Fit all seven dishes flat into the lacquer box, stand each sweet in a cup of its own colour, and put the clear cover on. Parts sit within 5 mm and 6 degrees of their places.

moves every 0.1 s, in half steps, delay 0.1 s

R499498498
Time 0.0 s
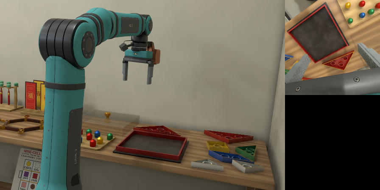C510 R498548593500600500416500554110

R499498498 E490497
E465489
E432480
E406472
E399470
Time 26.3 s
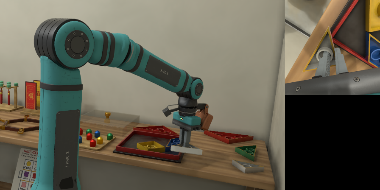C510 R548602553501600500446500584013

R353500554501502503500
R353500554
R353500554501504503500
R358502551
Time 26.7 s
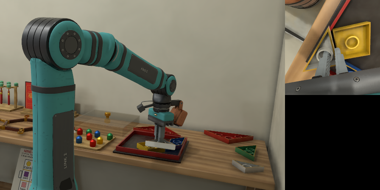C510 R521602563500600500448500585013

R370506547
R398512537
R429514525
R462512512
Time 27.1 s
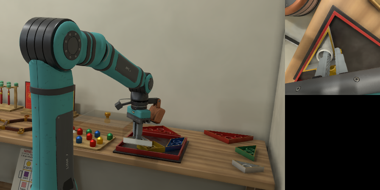C510 R501604571500600500448500586013

R484506504
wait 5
R501498498
hold
hold
hold
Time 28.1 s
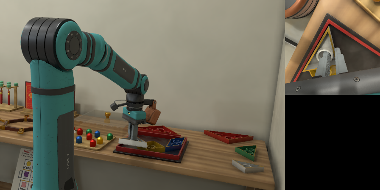C510 R498605572500600500449500586013

R499502497501500498500
R499506497
R498508499
R498510499
R498512499
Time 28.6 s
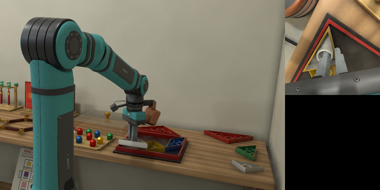C510 R498606572500600501449500586013

R499512497
R501512498
R501512498
R501512498
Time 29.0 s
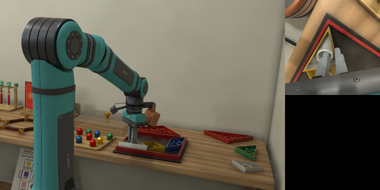C510 R498608572500600501449500586013

R499512497
R500512496
R500510496
R501508498
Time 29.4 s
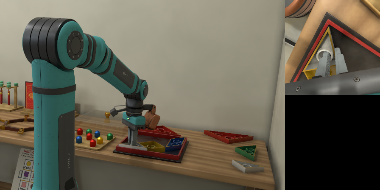C510 R498611572500600501449500586013

hold
R500502500
hold
hold
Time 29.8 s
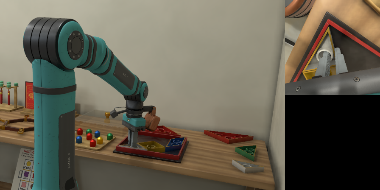C510 R498612572500600500449500586013

R499500497500500500510
R499500497500500500509
hold
hold
R498488499
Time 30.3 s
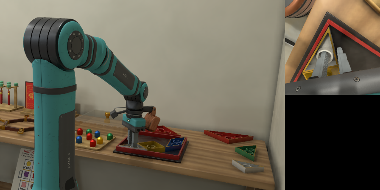C510 R498612571500600500449500586022

R498474499
R507446500
R521418501
R550408502500498500500
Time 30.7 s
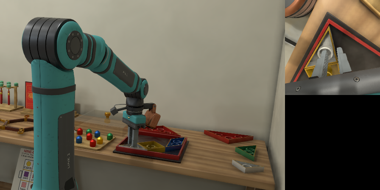C510 R498608572500600500449500586022

R583420505
R616448509500496500495
R640474513500496500500
R651490513500496500500
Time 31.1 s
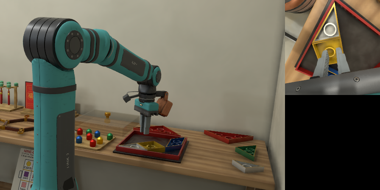C510 R512595573500600500447500585017

R657498513500496500500
R658504512501496498500
R658512513499494497500
R658516514
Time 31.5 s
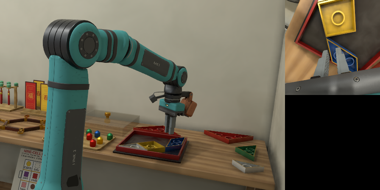C510 R538595575499600501445499584017

R658520515498494499500
R657522514
R658524513501496498500
R656522513501496498500
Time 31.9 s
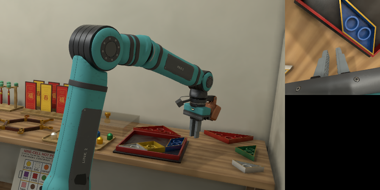C510 R564599578499600500443499582017

R656522514501494498500
R656522514
R657522514500494497500
R651522514
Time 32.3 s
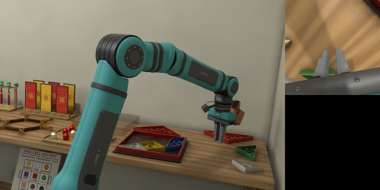C510 R590602580499600501441499581017

R642520513500496497500
R620518510
R588512509500496500500
R554506506
